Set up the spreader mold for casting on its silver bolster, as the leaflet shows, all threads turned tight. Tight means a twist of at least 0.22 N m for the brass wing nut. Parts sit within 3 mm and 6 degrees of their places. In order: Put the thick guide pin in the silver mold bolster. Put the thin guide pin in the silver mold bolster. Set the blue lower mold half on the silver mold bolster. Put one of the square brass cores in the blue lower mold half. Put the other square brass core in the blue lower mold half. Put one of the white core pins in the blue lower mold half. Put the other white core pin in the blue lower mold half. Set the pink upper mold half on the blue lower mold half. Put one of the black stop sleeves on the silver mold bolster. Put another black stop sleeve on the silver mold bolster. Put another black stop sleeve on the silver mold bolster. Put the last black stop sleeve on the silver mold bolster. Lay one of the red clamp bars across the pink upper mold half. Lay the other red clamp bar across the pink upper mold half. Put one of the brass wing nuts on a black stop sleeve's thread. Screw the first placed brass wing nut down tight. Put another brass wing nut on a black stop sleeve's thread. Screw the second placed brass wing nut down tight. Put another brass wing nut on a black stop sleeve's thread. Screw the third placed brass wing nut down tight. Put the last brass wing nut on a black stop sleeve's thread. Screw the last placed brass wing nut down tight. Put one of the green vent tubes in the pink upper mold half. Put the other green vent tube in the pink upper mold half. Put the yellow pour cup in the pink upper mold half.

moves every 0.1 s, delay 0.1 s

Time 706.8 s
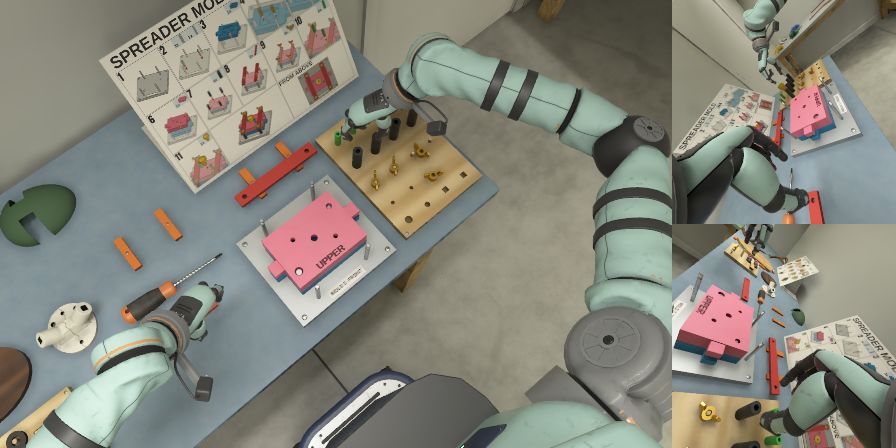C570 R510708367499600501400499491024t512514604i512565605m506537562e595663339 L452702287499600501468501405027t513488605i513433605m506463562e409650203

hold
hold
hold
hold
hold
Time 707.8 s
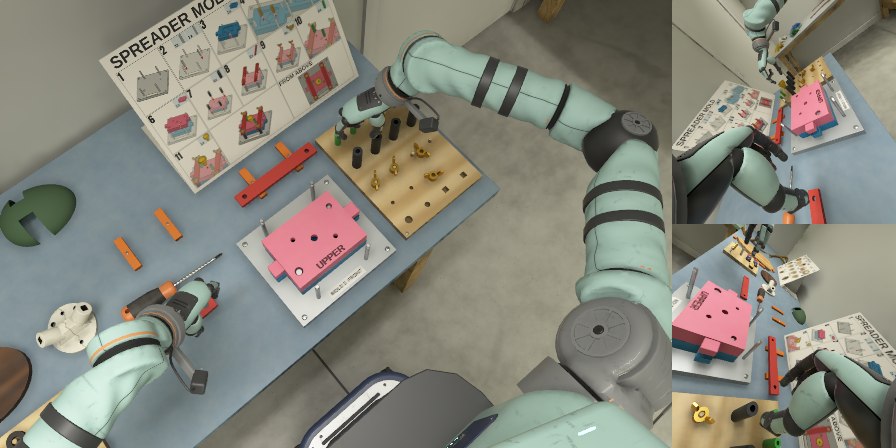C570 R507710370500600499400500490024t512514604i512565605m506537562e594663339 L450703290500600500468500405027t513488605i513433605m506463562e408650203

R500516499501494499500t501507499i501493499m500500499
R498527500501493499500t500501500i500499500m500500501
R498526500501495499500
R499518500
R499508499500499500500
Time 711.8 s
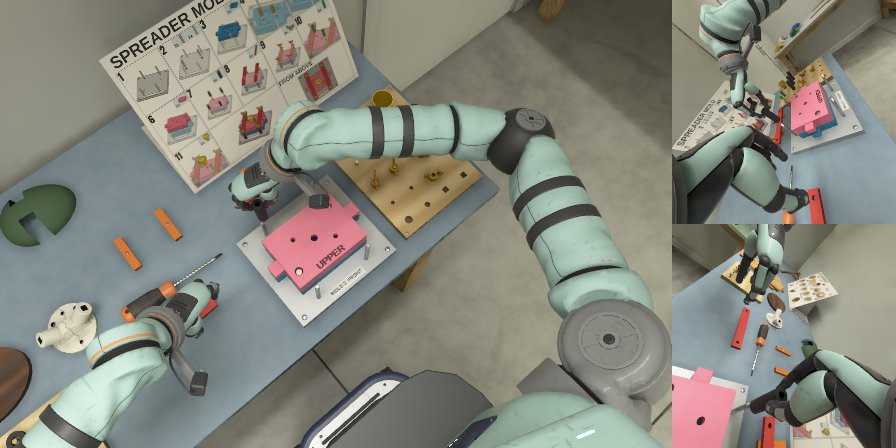C570 R465705332502600501402502481005t513527604i513552605m506537554e561665340 L450703289500600500468500405027t513488605i513433605m506463562e408650203

hold
hold
R501498500
R501498500500501501500
R502499500500501502500
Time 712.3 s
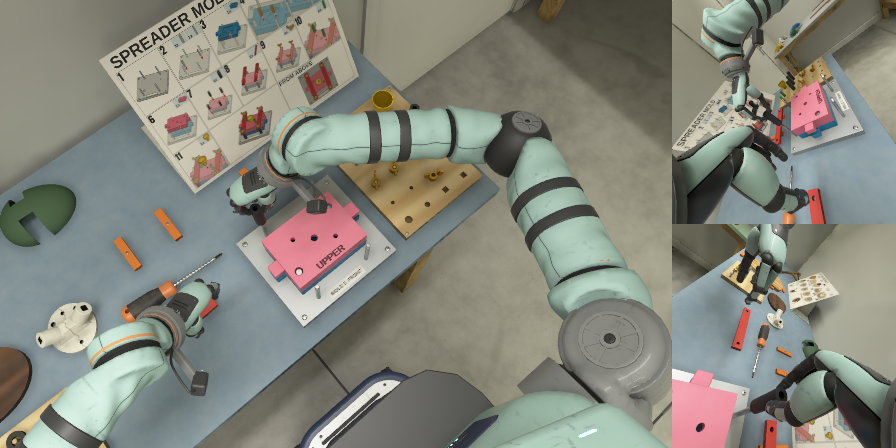C570 R465705332501600501402501482005t513527604i513552605m506537554e561665340 L450703289500600500468500405027t513488605i513433605m506463562e408650203

R503500501501500503500
R503500500501499503500
R502500499
R501501499
R500504499
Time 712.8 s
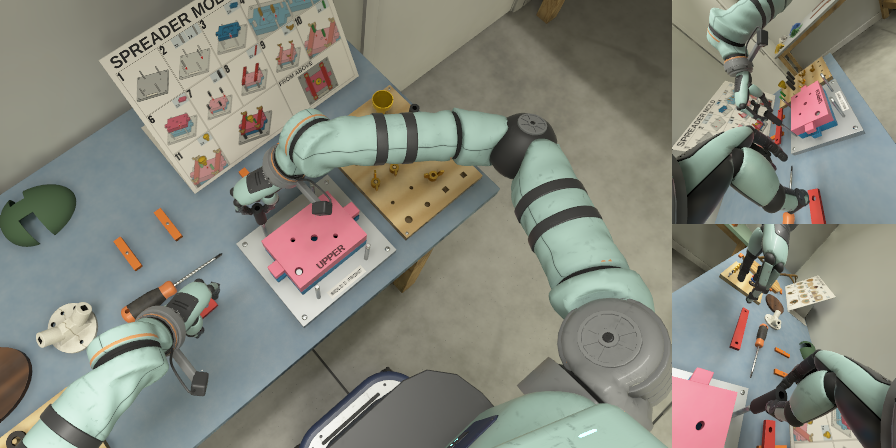C570 R466706333497600502402498481005t513527604i513552605m506537554e563667340 L450703290500600500468500405027t513488605i513433605m506463562e408650203

R500510499
R501516499
R501522499
R501527500
R501527500
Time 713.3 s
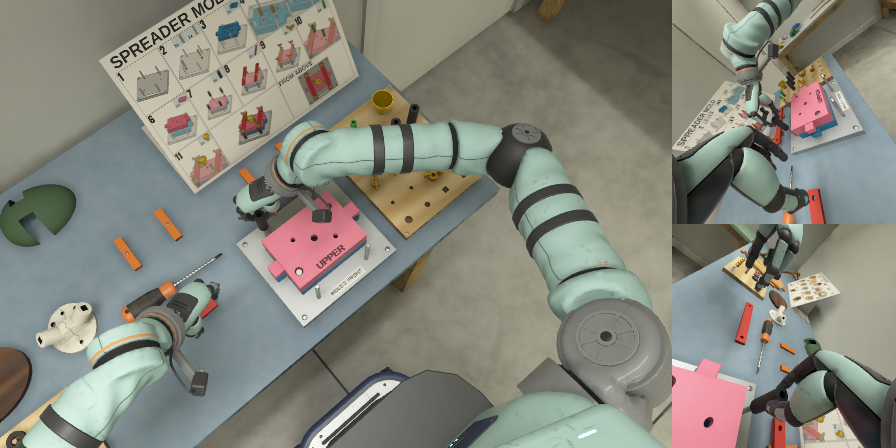C570 R466717333498600502402498481005t513527604i513553605m506537554e563673338 L450703289500600500468500405027t513488605i513433605m506463562e408650203

R501525499
R501519499
R501511499
hold
R501500499
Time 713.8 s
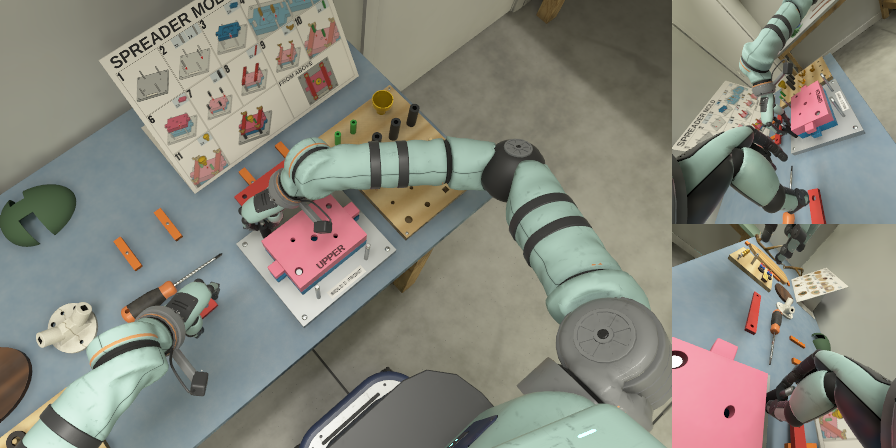C570 R466726333497600502402498481005t513527604i513552605m506537553e563678336 L450703289500600500468500405027t513488605i513433605m506463562e408650203

hold
hold
R501500499
R501501499
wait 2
Rt501507498i501492498m499500500
Rt500503499i500497499m500500501
R502499499500500500500t500499500i500501500
Rt500499500m501500500
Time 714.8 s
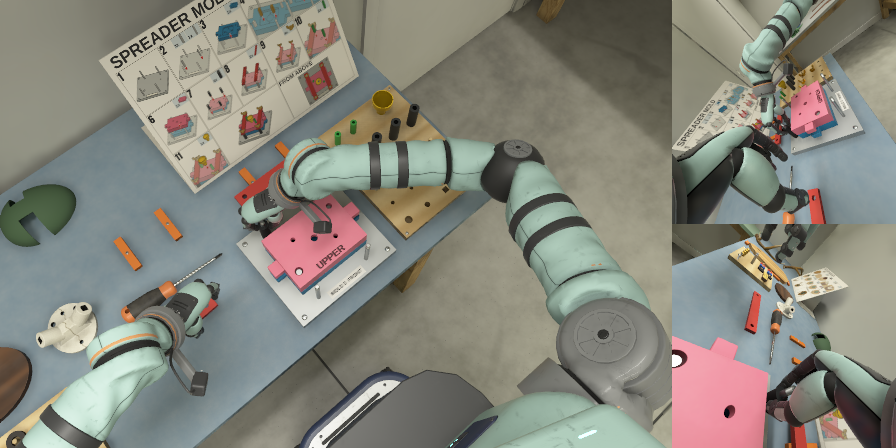C570 R466726333497600502402498481006t514526604i513553605m505538552e562678336 L450703289500600500468500405027t513488605i513433605m506463562e408650203

R501498499t500498500i500502500
R501496499t500498500i500502500
R501487498t500494500i500506500m500500502
R502477500t500492500i500507500m499499506
R509469506t499493500i500506500m499499507
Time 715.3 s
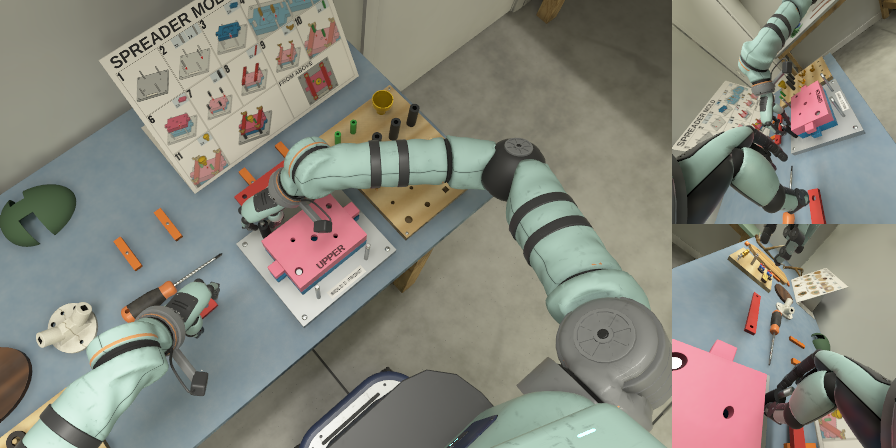C570 R466723333497600502402498481013t514522605i513558605m506538553e563675337 L450703290500600500468500405027t513488605i513433605m506463562e408650203

R517466513m499499506
R528476523m500500504
R536488531499500499500m500500503
R541498534
R542503535500500499500
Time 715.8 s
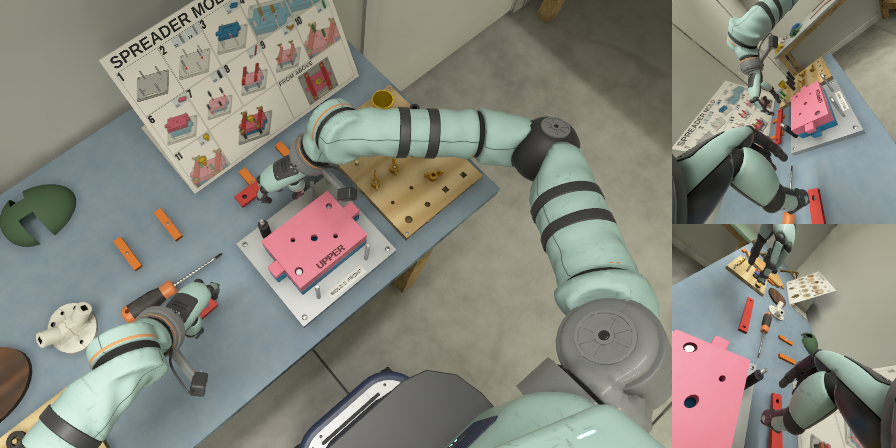C570 R479711344498600501402498481021t513516605i513562605m505537562e577668340 L450703289500600500468500405027t513488605i513433605m506463562e408650203

R542506536
R542507535500500498500
R541507535
R541506535
R541507534500501499500
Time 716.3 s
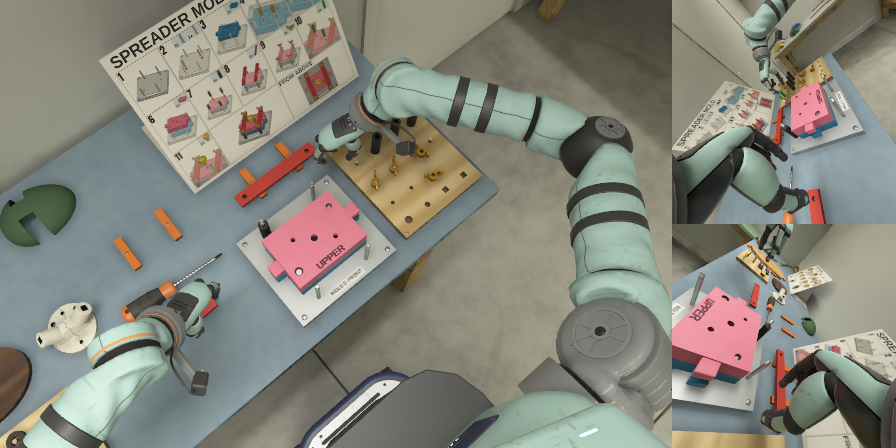C570 R502716364499600501402500481021t513516605i513563605m505537562e592667339 L450703290500600500468500405027t513488605i513433605m506463562e408650203

R538508531
R526511522500500499500
R514513512
R506508504
hold
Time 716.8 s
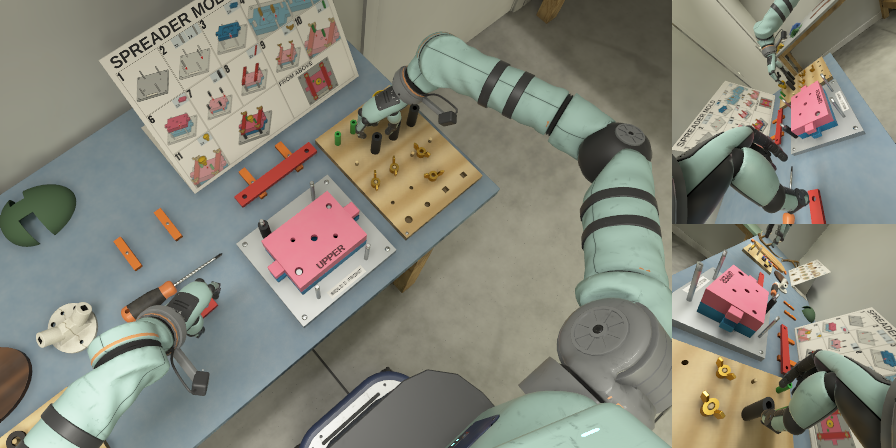C570 R517722377500600501402500482021t513516605i513563605m505537562e595669337 L450703290499600500468500405027t513488605i513433605m506463562e408650203

hold
hold
R499503498t500503500i500497500
R498508498500500499500t500505500i500495500
R499509498t500505500
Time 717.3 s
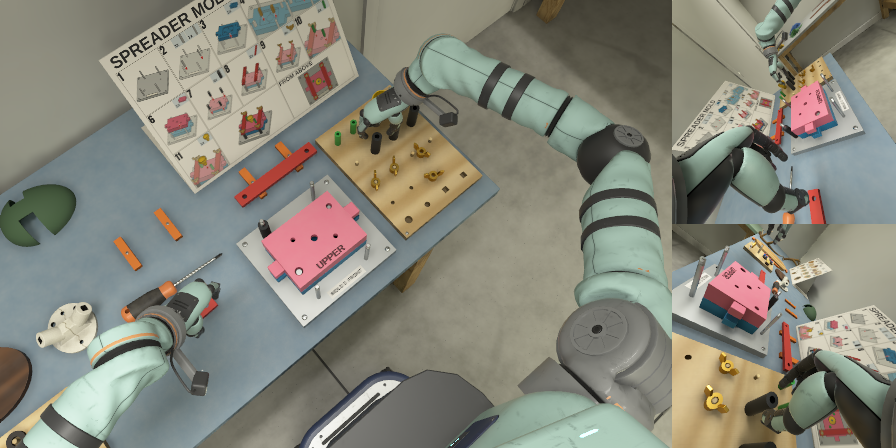C570 R517723377501600501402501482019t513518605i513561605m505537562e594670337 L450703290499600500468500405027t513488605i513433605m506463562e408650203

R500507499t500505500i500495500
R500504499t500504500i500495500
Rt500504500i500495500
Rt500504500i500495500
Rt500504500i500495500
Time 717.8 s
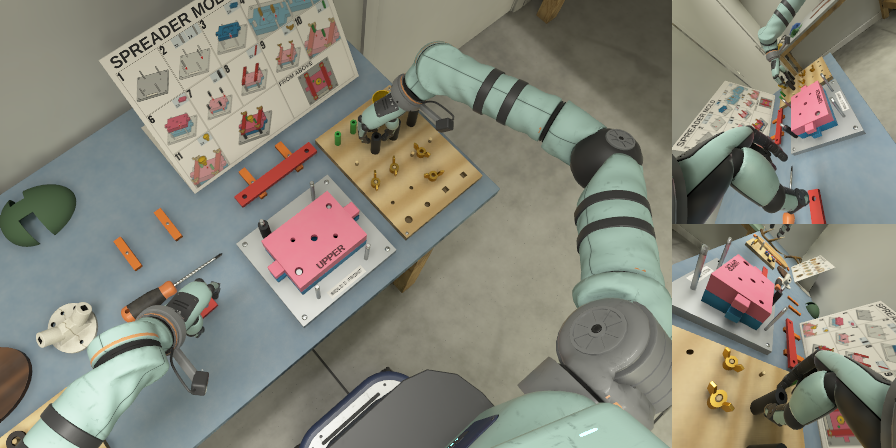C570 R516727377501600501402501482008t513524605i513554605m505537562e593671337 L450703290499600500468500405027t513488605i513433605m506463562e408650203

Rt500500499i500498500
Rt500504499i500495499
Rt500509497i501492497m500500498
Rt501512497i502490496m500500497
hold
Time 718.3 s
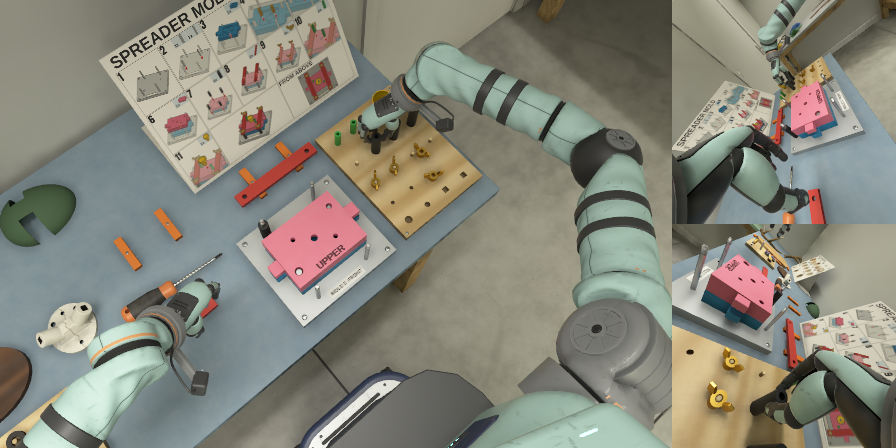C570 R516727377501600501402501482006t513525604i513551605m505537561e593671337 L450703290500600500468500405027t513488605i513433605m506463562e408650203

R500497498i502490497m500500497
R500489498t501511497
R499479496m500500497
R495472486
R491470473e510481502
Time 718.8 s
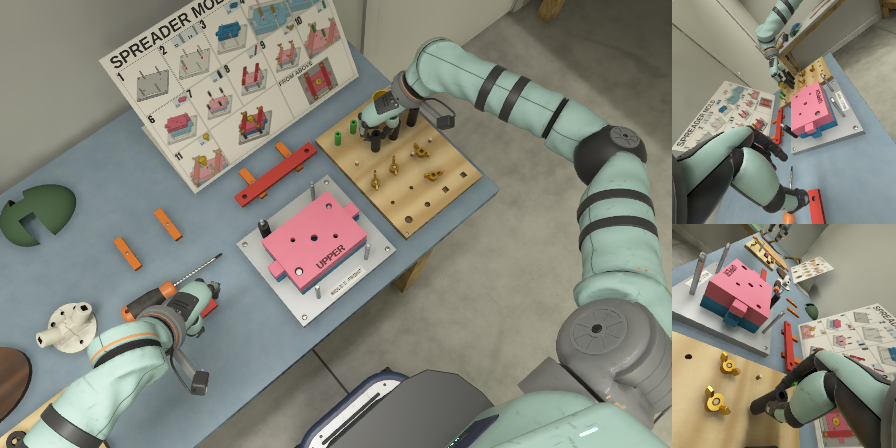C570 R516721376501600501402501482005t513526604i514552605m505537557e595668337 L450703290500600500468500405027t513488605i513433605m506463562e408650203

R487476461m500500498
R484483453
R482487450
R482489450m500501498
R482490450
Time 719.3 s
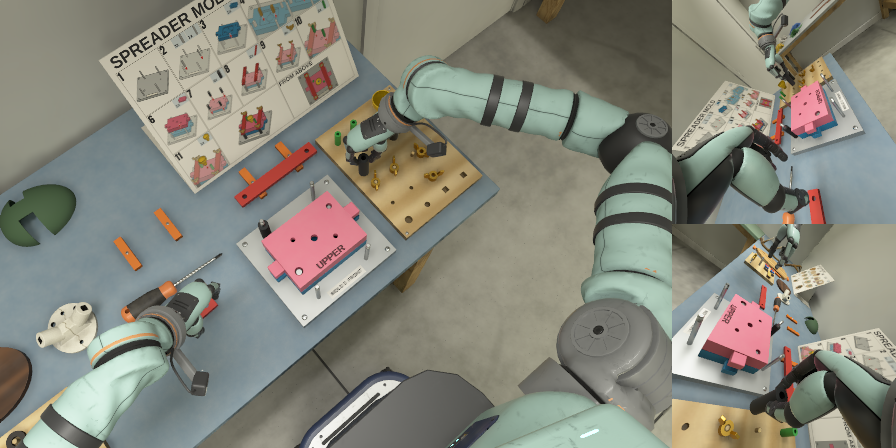C570 R508711353502600502402502482005t513526604i514552605m505537555e599661338 L450703290500600500468500405027t513488605i513433605m506463562e408650203

R482491449
R482490449
R482490449
R482490449
R483490450
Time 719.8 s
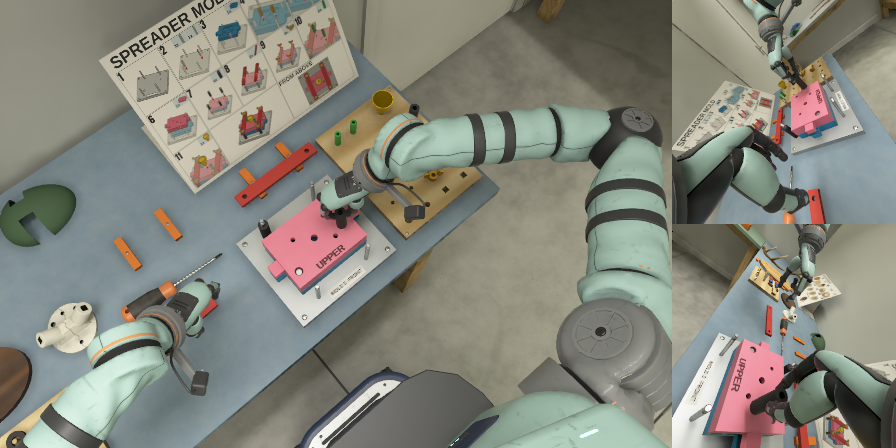C570 R498707326502600502402502482006t513526604i514552605m505538553e591662340 L450703290499600500468500405027t513488605i513433605m506463562e408650203

R483491451
R484492454
R489498467
R494504482
R499504492
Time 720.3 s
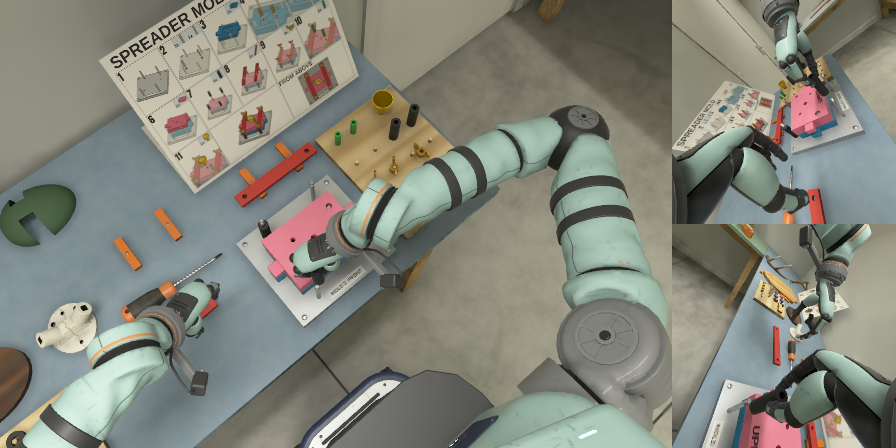C570 R490705304502600501402502482006t513526604i514552605m505538553e577665341 L450703289500600500468500405027t513488605i513433605m506463562e408650203

hold
hold
hold
hold
Rt502511497
hold
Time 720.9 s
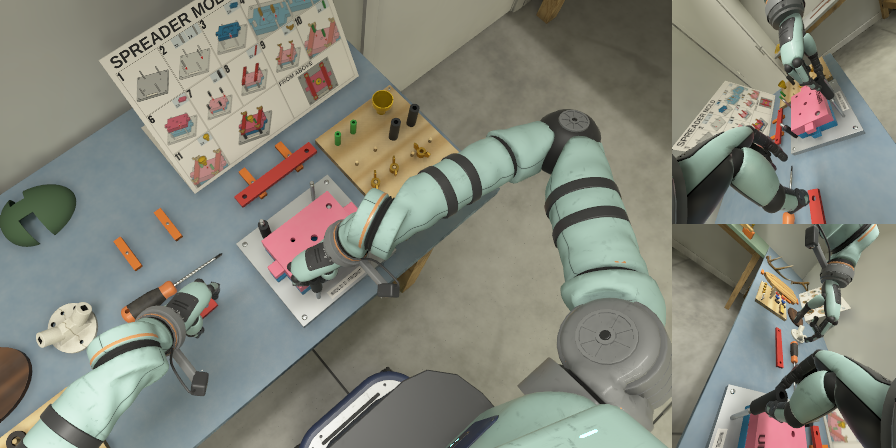C570 R490706303501600501402502482006t513526604i514552605m505538553e577666341 L450703289500600500468500405027t513488605i513433605m506463562e408650203

R501499500
hold
hold
hold
R503499500501500503500
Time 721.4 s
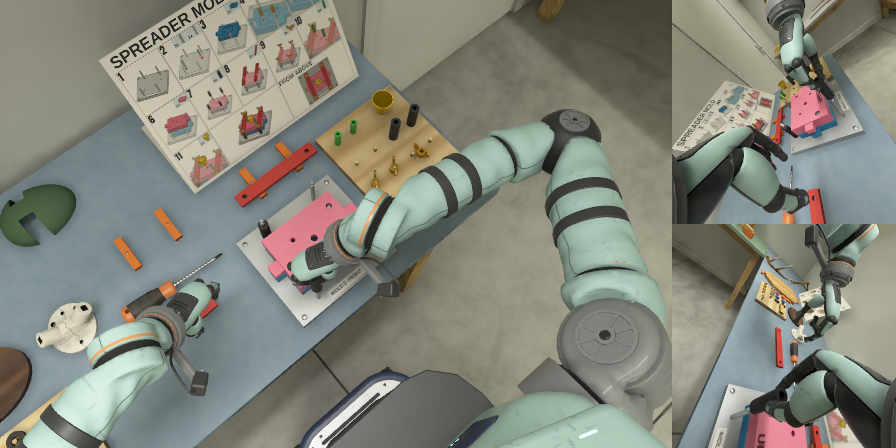C570 R490706303501600501402502482006t514526604i514552605m505538553e577666341 L450703290500600500468500405027t513488605i513433605m506463562e408650203

R505500500501500506500
R504500500
R502501500
R500502499
R500503499
